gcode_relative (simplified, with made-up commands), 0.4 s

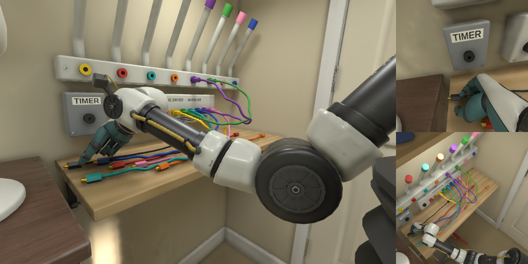R 698 -185 812, 43 53 -74, 75 -66 -4, 12, tips 14 27 124, 15 66 125, 6 43 74, -10 40 66, -21 39 64. Base. Camera 258 113 979, 40 -90 -20, -91 -41 3

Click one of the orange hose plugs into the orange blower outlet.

G91 G1 X-92.9 Y-1.9 Z4.0 A2.3 B0.2 C13.4 S11.8
M100 (little) -0.5 -0.2 -2.3
